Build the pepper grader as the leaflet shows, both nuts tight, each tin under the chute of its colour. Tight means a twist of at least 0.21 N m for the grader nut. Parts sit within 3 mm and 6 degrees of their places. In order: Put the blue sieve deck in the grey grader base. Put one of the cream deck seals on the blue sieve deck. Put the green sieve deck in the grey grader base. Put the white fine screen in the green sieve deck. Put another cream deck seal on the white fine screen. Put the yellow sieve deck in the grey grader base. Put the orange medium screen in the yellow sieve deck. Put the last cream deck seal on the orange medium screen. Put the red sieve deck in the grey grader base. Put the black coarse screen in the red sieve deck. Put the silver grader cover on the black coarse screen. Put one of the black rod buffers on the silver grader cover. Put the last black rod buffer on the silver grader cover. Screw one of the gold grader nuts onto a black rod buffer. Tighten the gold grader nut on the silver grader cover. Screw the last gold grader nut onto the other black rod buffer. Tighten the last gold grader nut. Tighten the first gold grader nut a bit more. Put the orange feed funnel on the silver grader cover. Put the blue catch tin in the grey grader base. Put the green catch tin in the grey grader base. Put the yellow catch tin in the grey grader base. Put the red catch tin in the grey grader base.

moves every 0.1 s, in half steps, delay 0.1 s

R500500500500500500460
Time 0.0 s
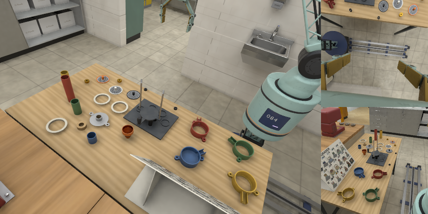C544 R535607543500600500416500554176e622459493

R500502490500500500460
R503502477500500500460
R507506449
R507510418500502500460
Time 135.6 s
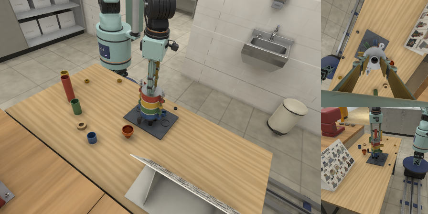C544 R506629414501600500478500402045e462503516

R504466501
R518444514
R537440528
R569462549
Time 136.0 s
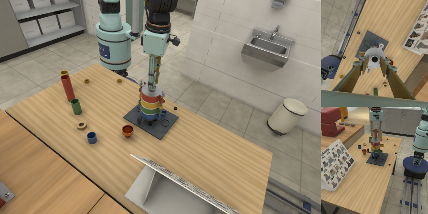C544 R509621416501600500478500402045e463499520

R591500565
R594548568
R582576559
R564600546502500500500
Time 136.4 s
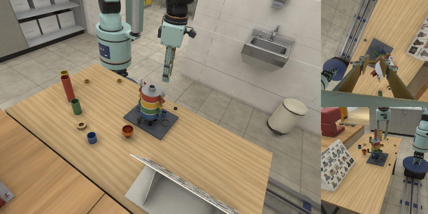C544 R527623429500600499478499402045e474498526

R554612539
R547618534
R545620533
R540616530
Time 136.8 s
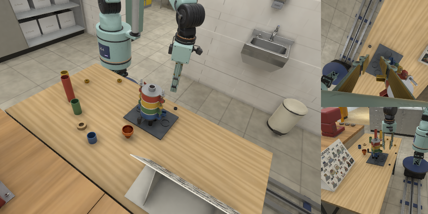C544 R539647438499600500478500402045e484507524

R535608525500500498500
R525586519
R517564510
R506542507
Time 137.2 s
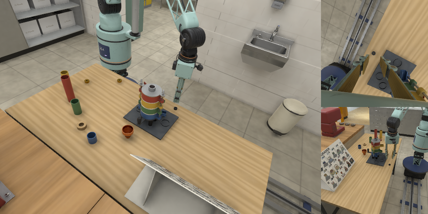C544 R545668443499600500478500402045e491515520

R503528503
R500516502
R502510500
R500506500
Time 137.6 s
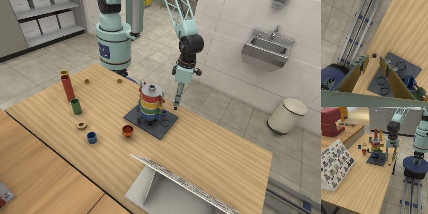C544 R546674444500600500478500402045e492517520

R500502500
hold
hold
R500512500500500500491
R500528500
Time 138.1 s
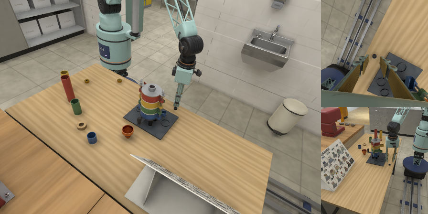C544 R546674444500600500478500402045e492518519

R500542500
R500544500
R500536500
R500528500
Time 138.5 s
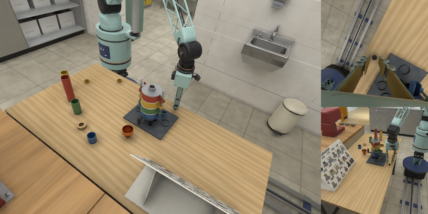C544 R546683444500600500478500402036e494523517

R500516500
R500508500
R500502500
hold
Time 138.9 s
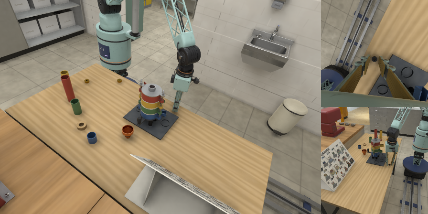C544 R546686444500600500478500402036e495524516

hold
R500500500500500500475
hold
hold
hold
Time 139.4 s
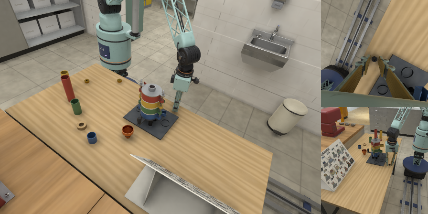C544 R546686444500600500478500402021e495524516

hold
hold
hold
hold
R500486500
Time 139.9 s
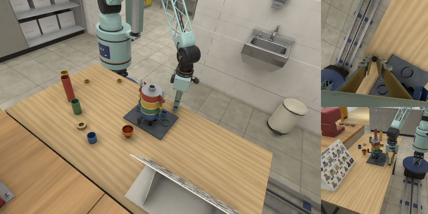C544 R546686444500600500478500402020e495524516

R500464500
R498430499
R494406491
R485386479
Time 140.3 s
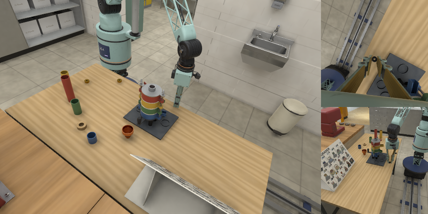C544 R546673443501600499478499402020e491516520

R476380467
R467380454
R461384448
R458388444
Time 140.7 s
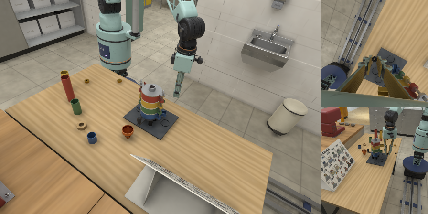C544 R539647434501600500478500402020e483507522

R457390440
R457390438
R454394437
R451406433
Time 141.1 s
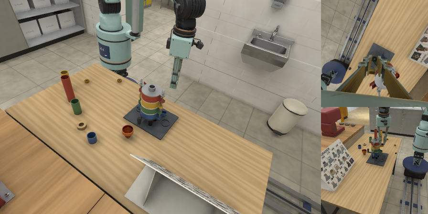C544 R530623421501600500478500402020e475505520

R449426430
R454462437
R463492447
R478512466
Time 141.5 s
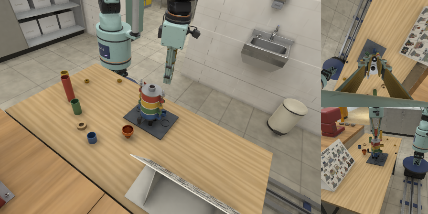C544 R521613408501600501478501402020e470510513

R488520482
R496518493
R498510499
hold
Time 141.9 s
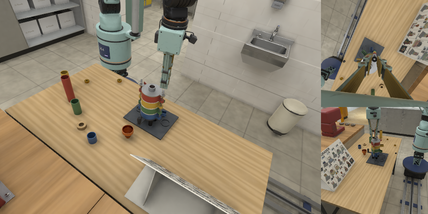C544 R519616406500600500478500402020e470512511

R500502500
hold
hold
hold
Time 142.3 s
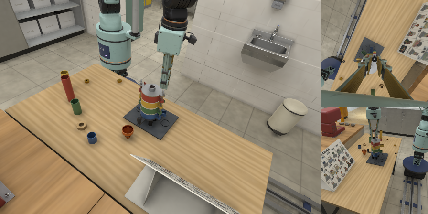C544 R519616406500600500478500402020e470512511

R500510500
R500518500
R502522500
R500518500
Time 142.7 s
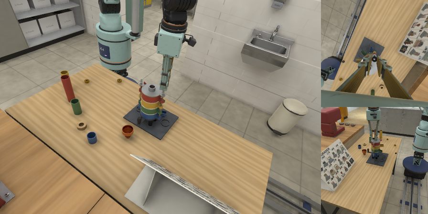C544 R519619406500600500478500402020e470512511

R500518500
R500518500
R500522500
R500524500
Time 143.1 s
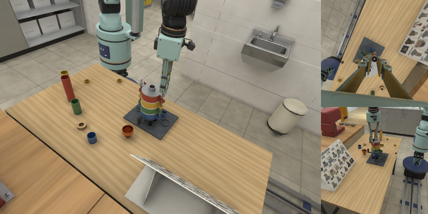C544 R519623406500600500478500402020e470513510

R500524500
R500520500
R500514500
R500510500
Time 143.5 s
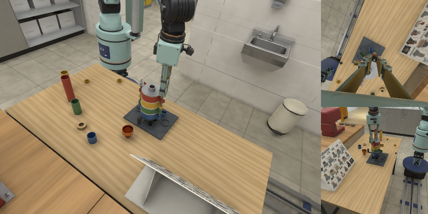C544 R519628406500600500478500402020e471514509

hold
hold
hold
hold
R500500500500500500514
